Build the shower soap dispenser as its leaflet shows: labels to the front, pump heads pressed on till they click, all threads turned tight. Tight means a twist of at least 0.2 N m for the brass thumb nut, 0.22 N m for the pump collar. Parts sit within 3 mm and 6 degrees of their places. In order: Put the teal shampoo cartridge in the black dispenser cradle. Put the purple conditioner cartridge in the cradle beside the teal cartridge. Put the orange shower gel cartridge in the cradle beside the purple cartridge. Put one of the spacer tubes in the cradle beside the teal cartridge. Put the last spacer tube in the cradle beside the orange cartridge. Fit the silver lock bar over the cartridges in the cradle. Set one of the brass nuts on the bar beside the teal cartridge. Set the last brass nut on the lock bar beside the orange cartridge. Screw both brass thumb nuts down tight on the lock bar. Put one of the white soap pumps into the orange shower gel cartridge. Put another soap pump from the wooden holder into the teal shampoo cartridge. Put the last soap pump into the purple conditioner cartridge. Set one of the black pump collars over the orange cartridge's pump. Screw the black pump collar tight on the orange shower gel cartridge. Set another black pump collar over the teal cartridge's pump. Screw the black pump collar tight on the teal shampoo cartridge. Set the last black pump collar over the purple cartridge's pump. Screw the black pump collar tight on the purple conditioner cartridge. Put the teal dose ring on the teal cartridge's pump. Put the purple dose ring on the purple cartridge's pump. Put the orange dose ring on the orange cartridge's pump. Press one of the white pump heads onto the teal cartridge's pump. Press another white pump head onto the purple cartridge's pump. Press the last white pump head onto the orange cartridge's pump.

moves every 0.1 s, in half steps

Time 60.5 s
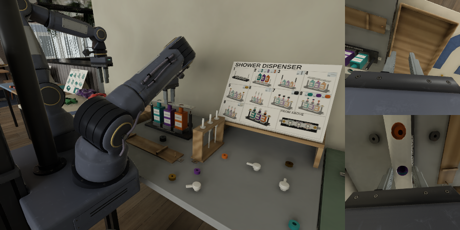C520 R494569492500600500436500423043e504502415 L409540497500600500412500548029e357461441

R501510498
R499512497
R500508496
hold
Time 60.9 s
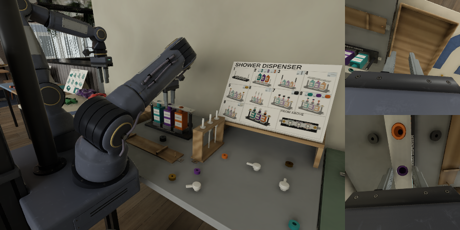C520 R494571492500600500436500423043e505503415 L409540497500600500412500548029e357461441

hold
hold
R499490497
R499482497
R499480497
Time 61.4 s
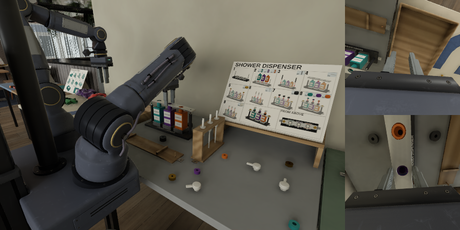C520 R494569492500600500436500423043e504503415 L409540497500600500412500548029e357461441

R501486496
hold
hold
hold
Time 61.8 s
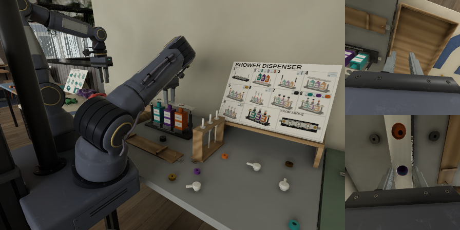C520 R495568492500600500436500423043e504502414 L409540497500600500412500548029e357461441

R499502497497500497500
R499506497494500493500
R499512497494500493500
R501514498
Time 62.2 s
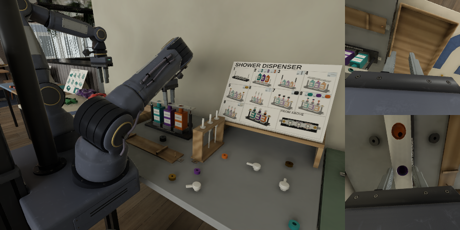C520 R494570492504600496436499423043e502503417 L409540497500600500412500548029e357461441

hold
R500500496
R500498496
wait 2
R499500497
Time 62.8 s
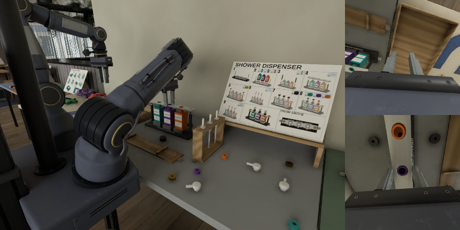C520 R494571492504600496436499423043e502503417 L409540497500600500412500548029e357461441

R499502497
R499506497e506512502
R499510497
R501508498
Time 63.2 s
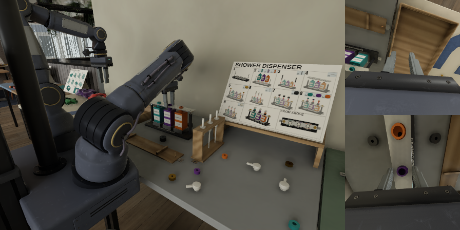C520 R494573492504600496436499423043e503505417 L409540497500600500412500548029e357462441

hold
hold
R499510497
R499520497
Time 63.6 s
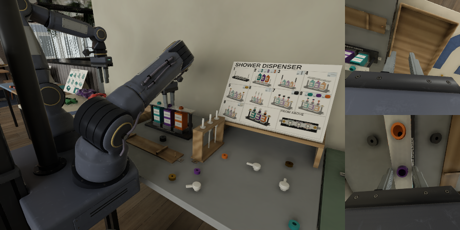C520 R494574492504600496436499423043e503506417 L409540497500600500412500548029e357462441

R501514498
hold
hold
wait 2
R501500496500500500515
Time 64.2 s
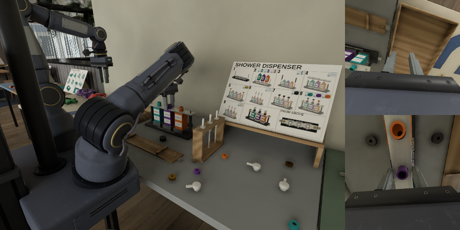C520 R494576492504600496436499423043e504506417 L409540497500600500412500548029e357462441

hold
hold
hold
hold
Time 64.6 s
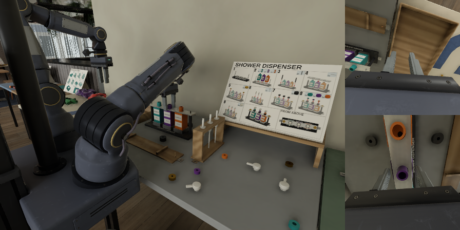C520 R494577492504600496436499423058e504506417 L409540497500600500412500548029e357462441

hold
hold
R499498497
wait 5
R499498497
hold
hold
R500466496
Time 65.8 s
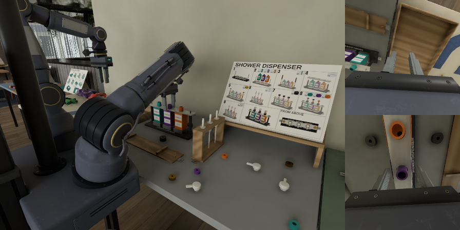C520 R494577492504600496436499423058e504506417 L409540497500600500412500548029e357462441

R500430494500502500500 L503500493500500500509
R505408481502516501500 L520508471500498500500
R510406463502532501500 L540520447500496500500
R519416439500540500500 L555528427500494500500
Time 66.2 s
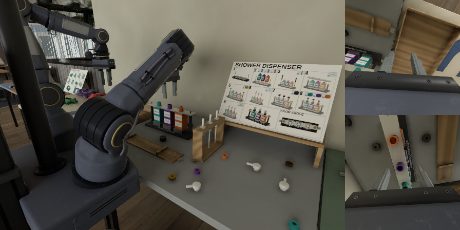C520 R496557486503600496425500434058e503497412 L415543489500600500411500546038e357461441

R524432419500542500500 L563532417500494500500
R531448407500544500500e531450413 L567534412500494500500
R531462401502544501500 L567534414501492498500
R533474397501544503500 L569536413501492498500
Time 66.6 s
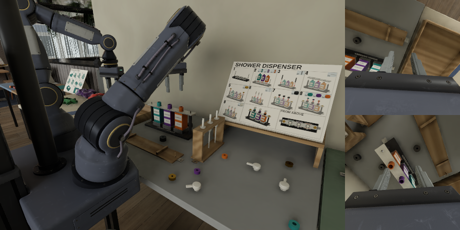C520 R502546466502600497407500462058e508485393 L429551471500600501409500541038e361461444

R531480394499544502500 L567534414500492500500
R533484395500544500500 L566534416498494499500
R533486395500544500500 L565534413499494497500
R531486394499544502500 L565534413501492498500
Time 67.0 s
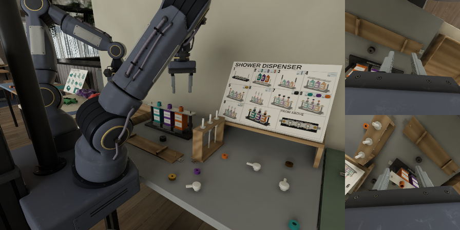C520 R509544446501600497400500491058e507475370 L442558454500600500407500537038e374461449

R531486396499544502500 L566534416500492500500
R533486397500544500500 L566534416498492499500
R533486397500542500500 L566534416499494497500e591514502
R531484394500544500500 L566534416499494497500
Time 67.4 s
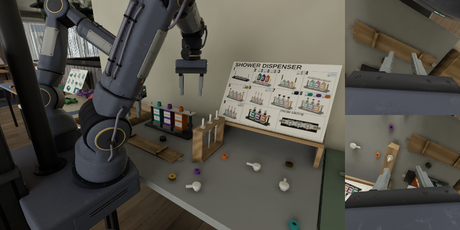C520 R517540421499600498404499528058e496467351 L459567433500600500405500531038e394463451

R531484396500544500500 L564534415499492497500
R530486398501542498500 L563534417501492498500
R531486396501544498500 L566534416500494500500
R531484396500544500500 L566534416498494499500
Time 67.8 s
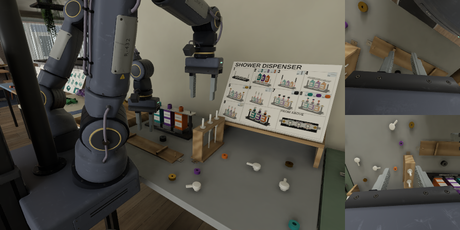C520 R524537398499600500419499558058e479462339 L474574415499600500404499526038e415468443

R531484396500544500500 L565534418499492497500
R531486394500544500500 L566536416501492498500
R530486398499542497500 L563536417501494498500
R533484397499544497500 L563542417499494497500e570552445
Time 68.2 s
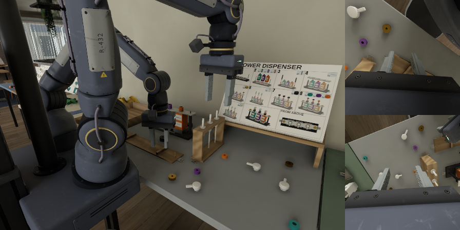C520 R532535375500600500442500582058e467460336 L488583397500600501402500521038e432477431

R529484400500542500500 L559546424499492497500
R523488417498536499500 L545548444498494499500
R518490436498528499500 L529546464498496499500
R509492465498516499500 L513528483
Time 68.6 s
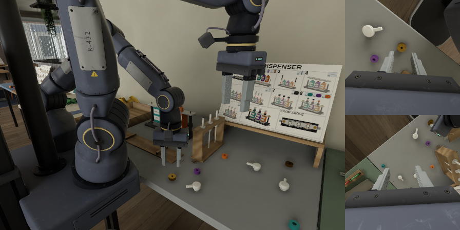C520 R537532359499600500464499593058e463459337 L497593385499600500401499517038e444488421

R501496487
L499498502501500498500
hold
hold
hold
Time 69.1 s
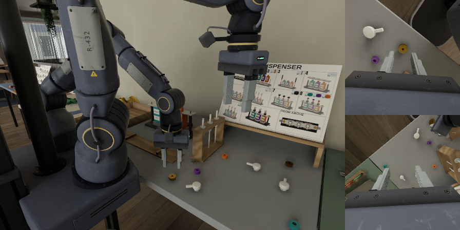C520 R537532358500600500465500594058e463459337 L497594385500600500401500517038e444489420

R497498503 L497498501
L497498503
R495500502
hold
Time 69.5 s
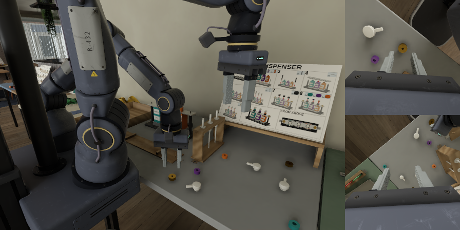C520 R537532358500600500465500594058e463459337 L497594386500600500401500517038e444488420

hold
hold
L497534501
L497568501
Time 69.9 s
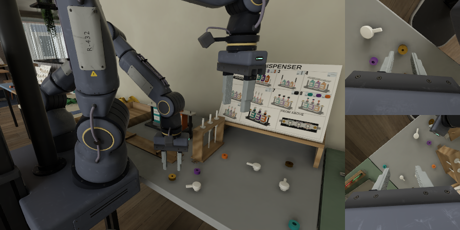C520 R537532359500600500465500594058e463459337 L497599386500600500401500517038e445490420

R498498499 L497564501
L498540499
L497516501
L497504501
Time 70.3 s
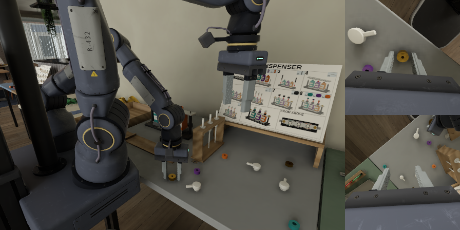C520 R537532359500600500465500594058e463459337 L497607386500600500401500517038e449495418

hold
L498498499500500500476
hold
hold
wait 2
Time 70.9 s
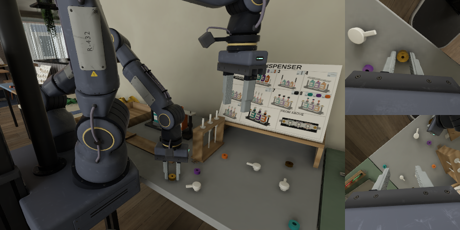C520 R537532359500600500465500594058e463459337 L497607386500600500401500517026e449495418

hold
hold
hold
L496474505500498500500
L495448513500494500500
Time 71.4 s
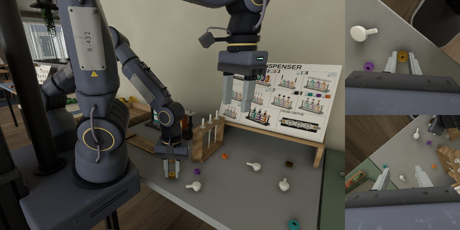C520 R537532359500600500465500594058e463459337 L497603387500600500401500515025e448494419

L488436536500480500500
L482436564500466500500e460452543
L479442584500460500500e457452552
L475452593500460500500e457458550
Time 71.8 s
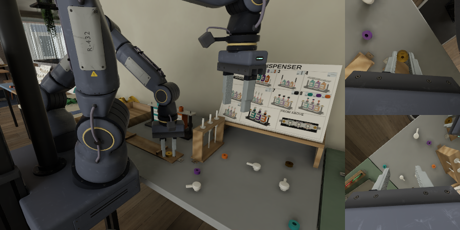C520 R537532359500600500465500594058e463459337 L494590401500600500400500491025e440483427

L474462597500458500500e456464548
L474468602500458500500
L475474600502460501500
L474474603502458501500
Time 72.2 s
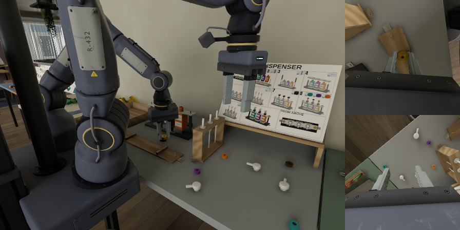C520 R537532359500600500465500594058e463459337 L489584423500600500408500460025e430476437

L474474603500458500500
L474476603500458500500
L474476603500460500500
L474476602500460500500
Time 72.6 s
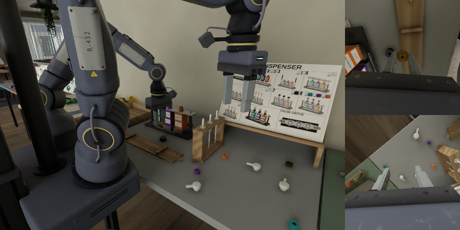C520 R537532359500600500465500594058e463459337 L483579446500600500425500434025e422473445

L474474603500458500500
L474476602502458501500e472496534
L474476602502460501500e475500533
L474476602500460500500
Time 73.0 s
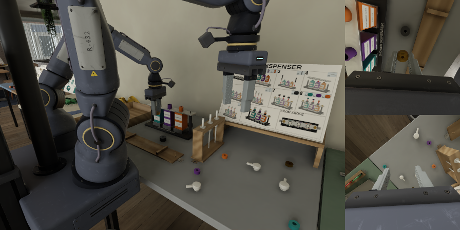C520 R537532359500600500465500594058e463459337 L478574469500600500449500414025e415472452

L474474603500458500500
L474476603500460500500
L474476602500460500500
L474476602502460501500
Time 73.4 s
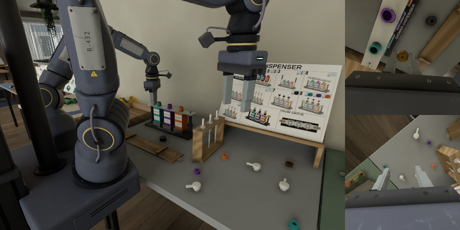C520 R537532359500600500465500594058e463459337 L473568491500600499479499402025e412473458

L474476602502458501500
L477478596501462498500
L480480582501468498500
L483484562500474500500
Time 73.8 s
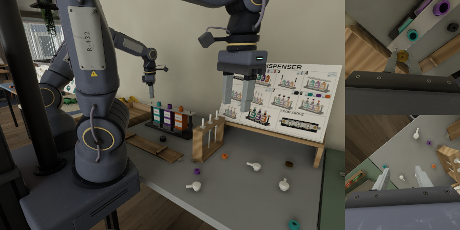C520 R537532359500600500465500594058e463459337 L468564511500600500506500400025e412476464

L489490534502486501500
L496496511502496501500
L498498499
hold
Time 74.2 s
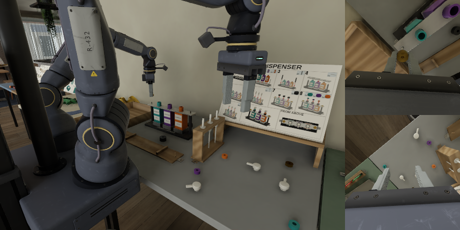C520 R537532359500600500465500594058e463459337 L468563514500600500510500400025e412477465

L498502499
L496520499
L494538498
L494538498
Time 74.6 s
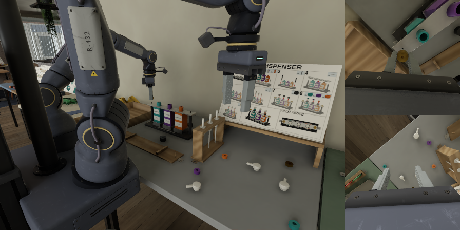C520 R537532359500600500465500594058e463459337 L467569514500600500509500400025e413478466

L498526499
L498522499
L498520499
L498512499
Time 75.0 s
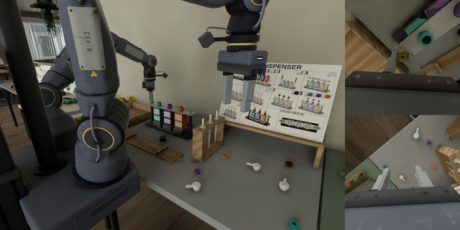C520 R537532359500600500465500594058e463459337 L467574514500600500509500400025e415480467

hold
hold
R521516512501498498480
R544534525501496496500
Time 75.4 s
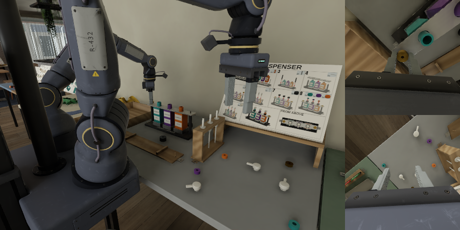C520 R540535361500600500464500593058e465459337 L467574514500600500509500400025e415480467

R561546536501494496500
R570550541502492494500
R573554545502492494500
R574554543502492494500
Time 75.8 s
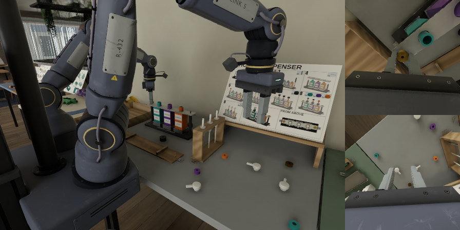C520 R556546370503600501459500591038e483463339 L467574514500600500509500400025e415480467

R574552543505492493500e584534510
R575554545505492493500
R572554542502494494500
R573554545502494494500
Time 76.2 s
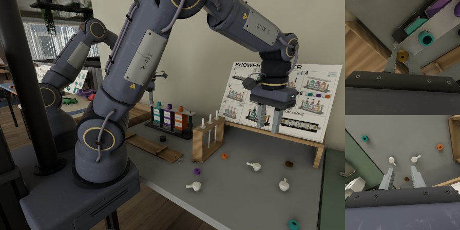C520 R570557378506600503455500589038e501471343 L467574514500600500509500400025e415480467

R575554544502492494500
R574554543503492493500
R573554545503492493500
R575552544502492494500
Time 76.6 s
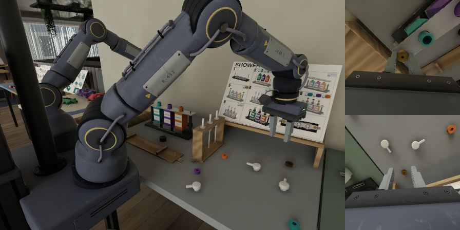C520 R587570388509599506450500586038e517483349 L467574514500600500509500400025e415480467

R574554543502492494500
R571556544505494493500
R570558541505494493500
R565562537502492494500
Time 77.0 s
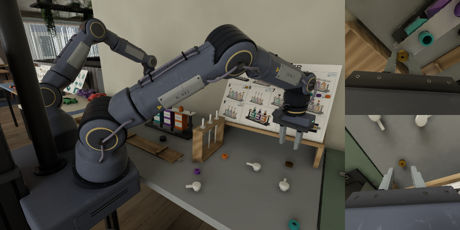C520 R605584398512599509444499583038e530500358 L467574514500600500509500400025e415480467

R547558528502494494500
R528548517502496494500
R512524507
R502506501
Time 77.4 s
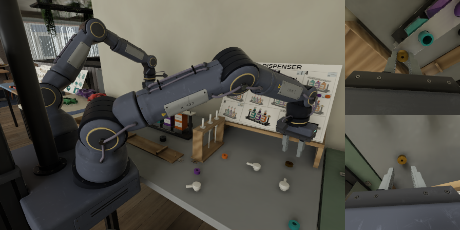C520 R611593402514598510442500582038e535511363 L467574514500600500509500400025e414480467

hold
R496496499500500500500
hold
R498498499
R498504499
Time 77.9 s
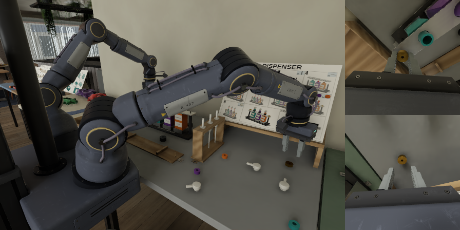C520 R610593402514598510442500582038e535511363 L467574514500600500509500400025e415480467

R498534499
R498564499
R498562499
R498538499
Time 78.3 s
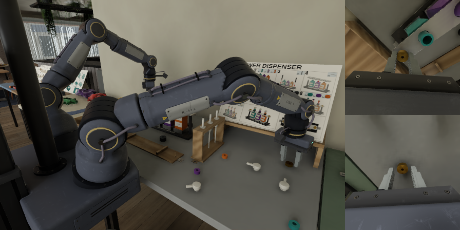C520 R611605402514599510442500582038e536517364 L467574514500600500509500400025e414480467

R498516499
Re502510494
hold
R497496501500500500475
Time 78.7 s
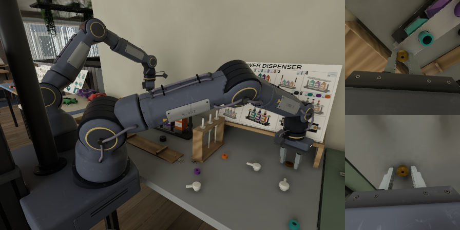C520 R611606402514598510442500582038e537519363 L467574514500600500509500400025e415480467

hold
hold
hold
hold
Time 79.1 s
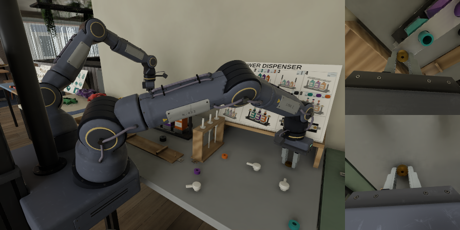C520 R611606402514599510442500582024e537519363 L467574514500600500509500400025e415480467

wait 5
R497496497
hold
hold
hold
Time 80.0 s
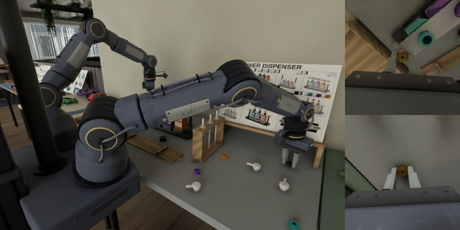C520 R611606402514599510442500582024e537518363 L467574514500600500509500400025e415480467

R497472501500496500500
R497442501500488500500
R492412503500468500500
R486398508500448500500
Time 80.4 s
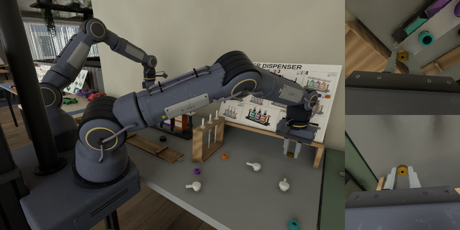C520 R610595402513599511433500574024e536513362 L467574514500600500509500400025e415480467

R477390515500436500500
R467396524500436500500
R452404535500436500500
R440414546500434500500
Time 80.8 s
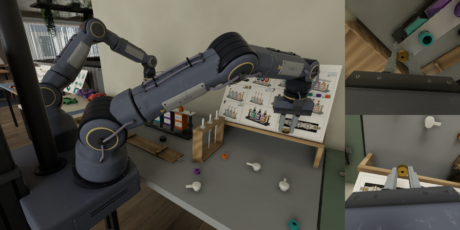C520 R602571408505598517404500528024e532504360 L467574514500600500509500400025e415480467

R427430551500434500500
R420446559500436500500
R414462564499438502500
R411472567499436502500e489486511
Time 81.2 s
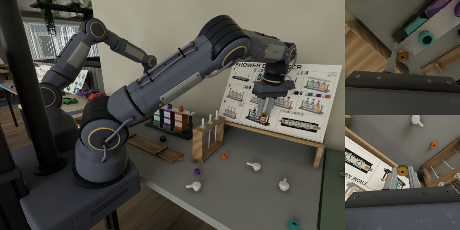C520 R584560422497599517402500480024e527495361 L467574514500600500509500400025e415480467

R411480565500436500500
R409484564500436500500
R409484566500436500500
R409484566502436501500
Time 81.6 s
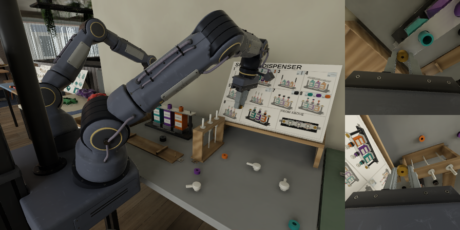C520 R565557436489599513424500435024e525492365 L467574514500600500509500400025e415480467

R409484566501436503500
R411486565500436500500
R409486564500436500500
R412488563500438500500
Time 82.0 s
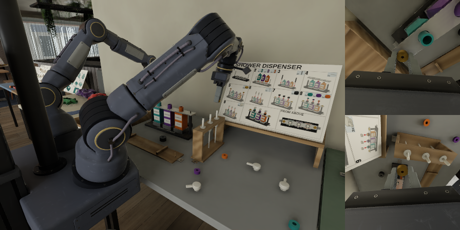C520 R546554451484598506463500407024e523492374 L467574514500600500509500400025e415480467

R414490564500438500500
R411498565500436500500
R412510563500436500500e489526569
R418522559500438500500e490532567
